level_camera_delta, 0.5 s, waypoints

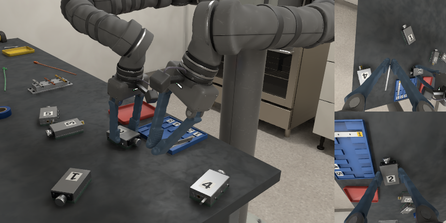R -117 402 758, -15 98 13, -65 0 -76, 49. L -22 317 540, -42 91 9, -57 -33 75, 2. Camera 437, 0 41 91, 100 1 0

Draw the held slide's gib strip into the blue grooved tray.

R500504500500500500517 L501500501500500500498
